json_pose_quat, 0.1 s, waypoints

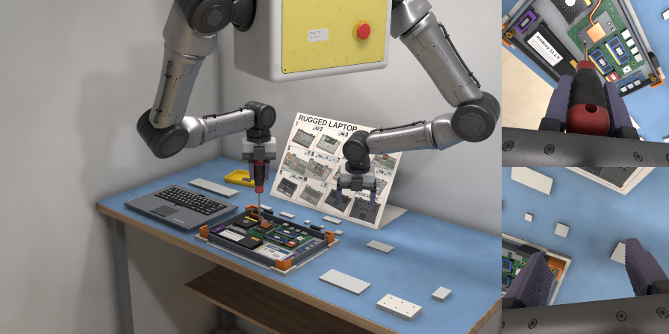R 171 -283 119, 14 -11 -98, -62 -79 0, 82. L 319 -47 196, 0 0 -100, -48 -88 0, 31. Base. Camera -1137 776 829, 82 -45 -34, -48 -88 -1
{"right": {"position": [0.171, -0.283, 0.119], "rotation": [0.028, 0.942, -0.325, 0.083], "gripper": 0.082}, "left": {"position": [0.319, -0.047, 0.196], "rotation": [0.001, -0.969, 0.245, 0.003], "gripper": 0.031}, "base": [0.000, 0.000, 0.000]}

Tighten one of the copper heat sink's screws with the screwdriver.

{"left": {"position": [0.319, -0.047, 0.192], "rotation": [0.003, -0.998, -0.063, 0.001], "gripper": 0.022}}
